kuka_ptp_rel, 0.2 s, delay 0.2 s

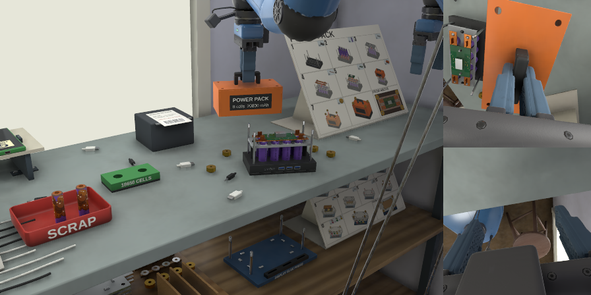R joints 40 2 113 0 -115 -40, 351 -442 189, 0 0 -100, 0 -100 0, 94. L joints -24 25 80 0 -106 -94, 542 14 190, 0 0 -100, 89 -46 0, 13. Torso joints 830. Base. Camera -272 705 417, 75 -56 -36, -60 -80 0

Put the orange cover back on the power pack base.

R: PTP_REL {A1 0.05, A2 -0.06, A3 0.10, A4 0.02, A5 -0.02, A6 -0.05}
L: PTP_REL {A1 0.04, A2 -0.10, A3 0.26, A4 -0.01, A5 -0.13, A6 -0.04}
L: GRIP(7.4)
